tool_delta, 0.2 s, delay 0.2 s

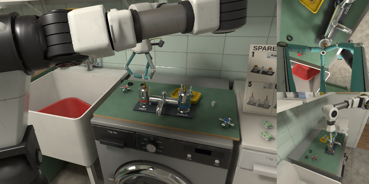R 0 394 814, 0 100 1, -45 1 -89, 10, tips 0 -10 167, 10 6 167, -10 6 167. Base. Camera 1383, -3 48 88, 100 6 0

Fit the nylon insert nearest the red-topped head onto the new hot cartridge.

R505508506499500500490t500503498i495498498m504497498 B500500500
